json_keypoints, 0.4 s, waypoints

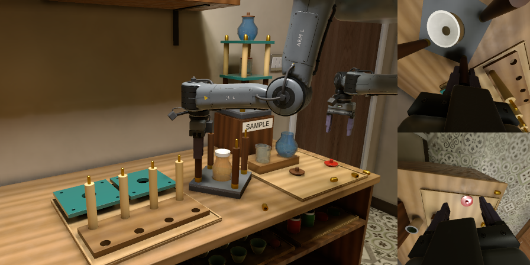R 300 -300 943, 0 0 -100, -95 -31 0, 72. L 393 332 932, 0 0 -100, -77 64 0, 23. Base. Camera -466 886 1292, 81 -52 -27, -54 -84 1
{"right": {"points": [300.3, -300.1, 1063.4, 344.0, -285.5, 943.4, 256.7, -314.1, 943.3]}, "left": {"points": [393.2, 331.7, 1052.1, 377.0, 346.0, 932.1, 409.8, 318.4, 932.0]}, "base": [0.0, 0.0, 0.000]}

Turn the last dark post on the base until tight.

{"right": {"points": [300.3, -300.4, 1063.5, 344.0, -285.8, 943.5, 256.7, -314.2, 943.4]}, "left": {"points": [392.6, 332.1, 1052.0, 385.4, 360.4, 932.1, 400.6, 304.5, 932.0]}, "base": [0.0, 0.2, 0.000]}
